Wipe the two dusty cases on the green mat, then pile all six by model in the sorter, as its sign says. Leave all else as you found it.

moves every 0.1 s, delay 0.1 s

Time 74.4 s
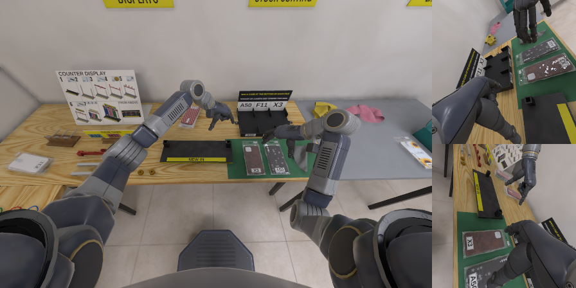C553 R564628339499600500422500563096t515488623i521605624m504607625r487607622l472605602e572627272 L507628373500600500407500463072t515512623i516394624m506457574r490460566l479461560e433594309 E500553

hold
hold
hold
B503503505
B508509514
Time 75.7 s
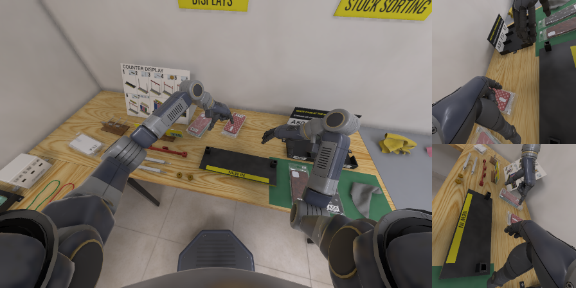C553 R563628339499600500422499563096t515488623i521605624m504607625r487607622l472605602e571627272 L506628373500600500407500463072t515512623i516394624m506457574r490460566l479461560e431594309 E500553

B540554578
B541556580
B541556580
B541556580
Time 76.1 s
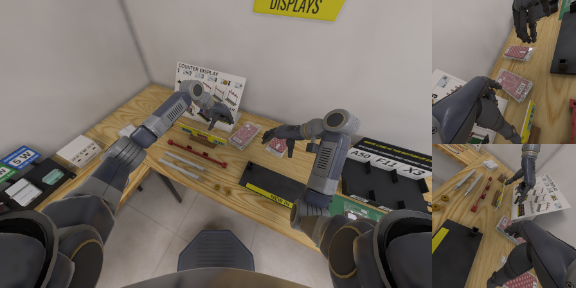C553 R564628339499600500422500563096t515488623i521605624m504607625r487607622l472605602e571627271 L506628373500600500407500463072t515512623i516394624m506457574r490460566l479461560e432594308 E500553

B540554578
B539552575
B537549570
B534545565
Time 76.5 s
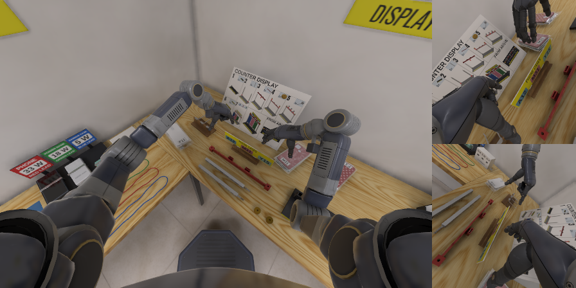C553 R564628339499600500422500563096t515488623i521605624m504607625r487607622l472605602e576627267 L507628373501600500407500463072t515512623i516394624m506457574r490460566l479461560e437594307 E500553

B531540559
B527535552
R501499498 B523530543
B518523534
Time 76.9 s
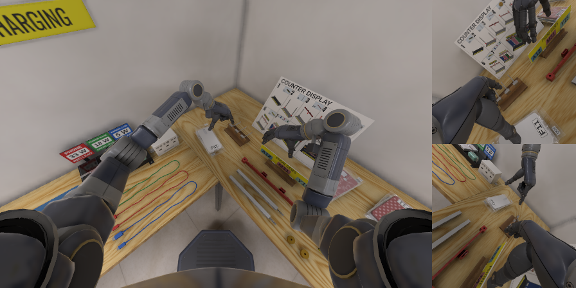C553 R564627339500600500422500563096t515488623i521605624m504607625r487607622l472605602e575627268 L507628372501600500407501463072t515512623i516394624m506457574r490460566l479461560e436594308 E500553

B514516525
B509510515
hold
hold
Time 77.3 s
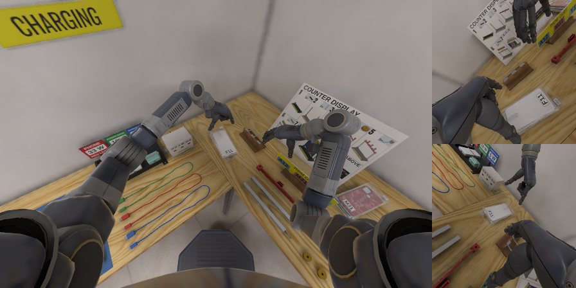C553 R564627339500600500422500563096t515488623i521605624m504607625r487607622l472605602e573627271 L507628372501600500407501463072t515512623i516394624m506457574r490460566l479461560e433594308 E500553

hold
hold
hold
hold
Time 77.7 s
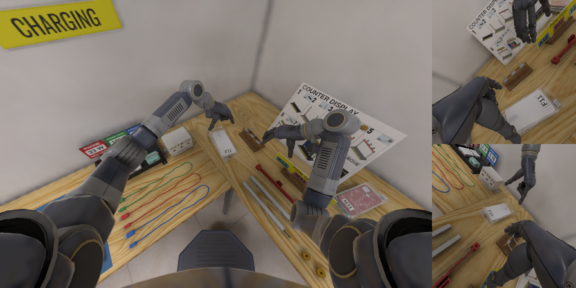C553 R564628339499600500422500563096t515488623i521605624m504607625r487607622l472605602e571627272 L507628373500600500407500463072t515512623i516394624m506457574r490460566l479461560e432594309 E500553

hold
hold
hold
hold
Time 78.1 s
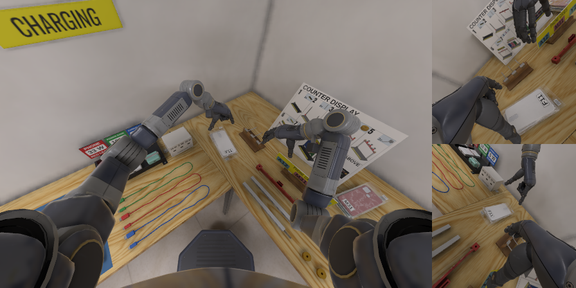C553 R564628339499600500422500563096t515488623i521605624m504607625r487607622l472605602e572627272 L507628373500600500407501463072t515512623i516394624m506457574r490460566l479461560e432594309 E500553

hold
L499507500
L500515501
L500525502
